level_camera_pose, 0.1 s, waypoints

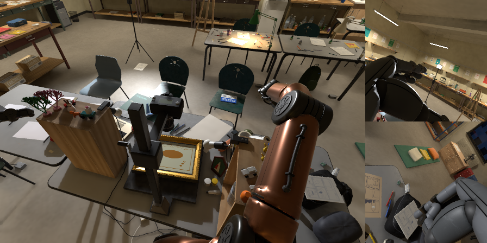R 473 585 607, 9 100 2, 98 -9 16, 0, tips 18 37 68, 14 40 105, 5 37 62, -8 34 56. L -268 156 216, 54 10 83, 76 38 -54, 81, tips 13 10 103, 18 -89 104, 3 -89 105, -11 -90 102. Camera 1892, 0 71 70, 100 0 0
R618646402509600502598491516000t500500500i500500500m500500500r500500500 L433539304554510583576538446081t500500500i500500500m500500500r500500500

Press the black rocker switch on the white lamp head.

done
